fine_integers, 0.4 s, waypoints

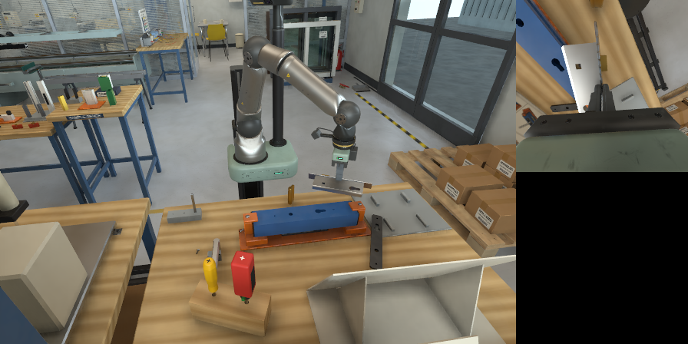R 460 266 163, -4 4 -100, -88 46 6, 3. Base. Camera 1236 -80 716, -83 8 -54, 12 99 -4
45965,26576,16316,16148,-26718,-865,260,0,0,0

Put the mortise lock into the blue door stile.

42549,15531,14163,21398,-23412,474,13,1,12,0
